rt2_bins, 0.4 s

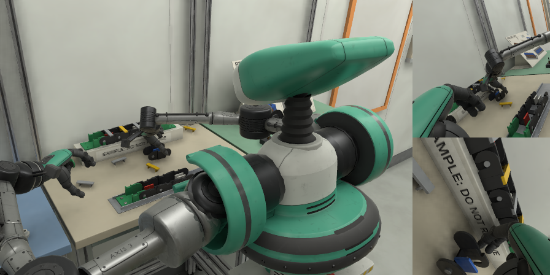R 665 -17 914, -1 -53 -85, 100 -3 0, 72, tips 15 3 125, 24 90 126, 6 90 125, -10 40 66, -21 39 60. L 426 329 1035, 8 -60 -80, -68 55 -48, 72, tips 15 -3 124, 24 -90 126, 6 -90 126, -10 -41 66, -21 -40 59. Base. Camera -386 555 1562, 72 -53 -45, -58 -81 4

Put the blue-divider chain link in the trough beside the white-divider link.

0 128 128 127 128 128 128 105 128 136 128 128 122 128 128 120 128 128 128 128 128 128 128 128 128 128 128 128 128 65 128 128 128 128 128 128 128 128 128 128 128 128 128 128 128 128 128 128
